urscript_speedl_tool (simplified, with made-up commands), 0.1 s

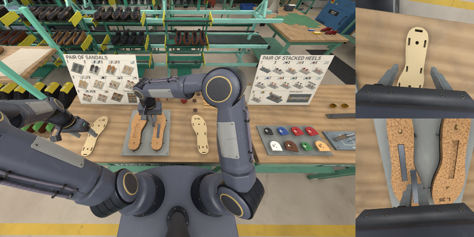R -135 556 368, 0 100 0, -100 0 -3, 13. L -481 568 275, 0 100 0, -100 0 -3, 76. Base. Head 0 56. Camera 626, 0 83 56, 100 0 0

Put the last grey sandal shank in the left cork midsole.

right: speedl(in_tool([0.098, 0.192, 0.021, -0.01, 0.00, 0.04]), a=5)
right: rq_move(255)
left: speedl(in_tool([0.000, 0.000, 0.000, 0.00, 0.00, 0.00]), a=5)
left: rq_move(78)
set_base([0.000, 0.000, 0.00])
set_head([0.00, 0.00])
